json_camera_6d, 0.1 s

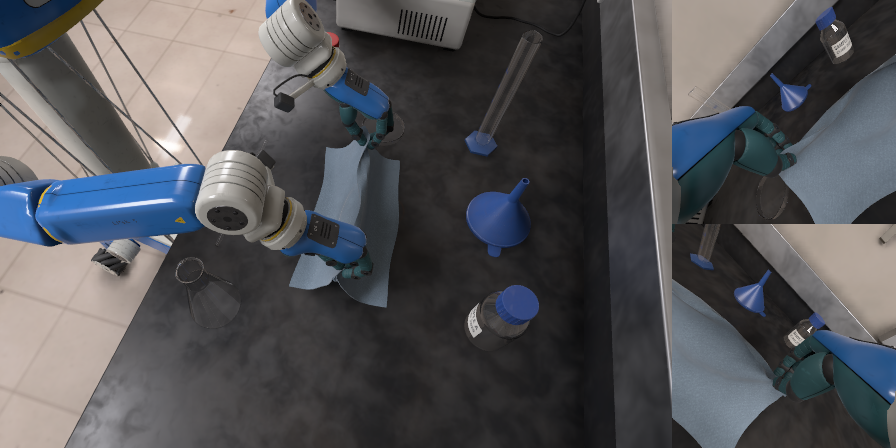R 8 61 611, 8 49 87, 98 11 -16, 0, tips 16 44 122, 21 56 124, 4 56 123. L 53 -148 726, 8 49 87, -98 -12 15, 0, tips 17 -42 123, 22 -57 125, 4 -55 124. Camera 658, 1 -48 -88
{"right": {"position": [0.008, 0.061, 0.611], "rotation": [0.176, -0.864, 0.472, 0.981, 0.115, -0.156], "gripper": 0.000, "thumb": [0.016, 0.044, 0.122], "index": [0.021, 0.056, 0.124], "middle": [0.004, 0.056, 0.123]}, "left": {"position": [0.053, -0.148, 0.726], "rotation": [-0.177, 0.863, -0.472, -0.981, -0.117, 0.154], "gripper": 0.000, "thumb": [0.017, -0.042, 0.123], "index": [0.022, -0.057, 0.125], "middle": [0.004, -0.055, 0.124]}}

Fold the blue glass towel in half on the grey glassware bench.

{"right": {"position": [0.042, 0.048, 0.579], "rotation": [0.176, -0.864, 0.471, 0.977, 0.094, -0.193], "gripper": 0.000, "thumb": [0.017, 0.056, 0.117], "index": [0.020, 0.045, 0.120], "middle": [0.004, 0.055, 0.123]}, "left": {"position": [0.086, -0.161, 0.694], "rotation": [-0.177, 0.864, -0.471, -0.977, -0.096, 0.191], "gripper": 0.000, "thumb": [0.017, -0.056, 0.117], "index": [0.021, -0.046, 0.121], "middle": [0.004, -0.050, 0.122]}}
